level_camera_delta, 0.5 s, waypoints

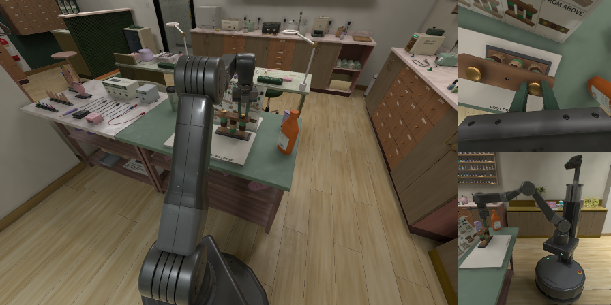R 68 444 747, 0 100 0, 100 0 0, 24. Base. Head -32 43. Camera 594, 0 68 73, 100 0 0

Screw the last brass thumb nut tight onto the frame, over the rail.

R500500500500500500515 B500500500 E501500
